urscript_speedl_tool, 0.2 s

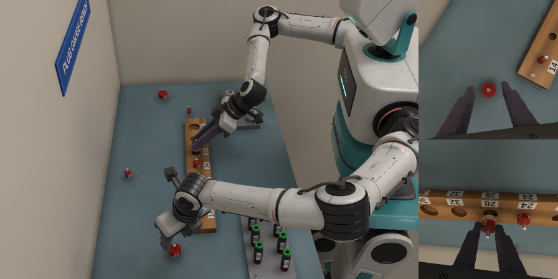R -43 929 1087, -64 77 5, -8 0 -100, 27. L -90 921 708, -22 94 27, 76 -1 65, 50. Base. Camera 991, 0 65 76, 100 0 0

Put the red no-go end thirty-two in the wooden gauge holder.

speedl(in_tool([0.004, 0.001, 0.008, 0.00, 0.00, 0.00]), a=5) # right
rq_move(224) # right
speedl(in_tool([-0.003, 0.000, 0.020, 0.00, 0.00, 0.00]), a=5) # left
rq_move(155) # left
set_base([0.000, 0.000, 0.00])
